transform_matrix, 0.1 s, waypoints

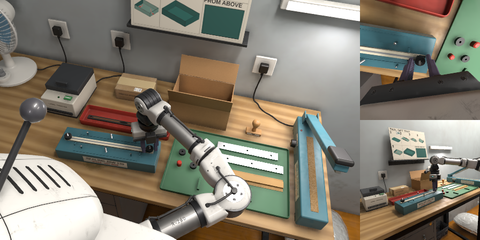R 672 11 77, -1 0 -100, 47 -88 -1, 32. Base. Camera 58 -219 945, 66 14 -74, 26 -97 5
matrix: 0.881 0.473 -0.011 0.672 0.473 -0.881 0.000 0.011 -0.010 -0.005 -1.000 0.077; gripper: 0.032
base: 0.000 0.000 0.000

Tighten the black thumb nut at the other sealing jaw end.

matrix: 0.686 0.728 -0.011 0.672 0.728 -0.686 -0.004 0.011 -0.010 -0.005 -1.000 0.077
